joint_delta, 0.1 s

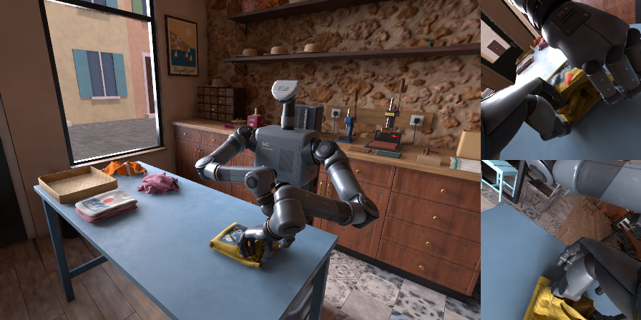R joints 66 18 -64 102 66 -66 6, 438 206 46, -1 -3 -100, 8 100 -3, 36, tips 17 20 123, 26 73 125, 6 73 125, -15 73 121. L joints 38 48 -20 95 96 -93 -58, 558 195 46, 0 -5 -100, 13 99 -5, 35, tips 17 -21 123, 26 -73 124, 6 -73 125, -15 -72 121. Torso joints 536. Base. Camera 1111 550 562, -75 -59 -30, -62 78 2

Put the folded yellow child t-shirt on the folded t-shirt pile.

R511459498461490519504499t500500500i500500499m500499500r500500500 L494516508493504488483501t500500500i500499500m500500499r500500500 B500500500
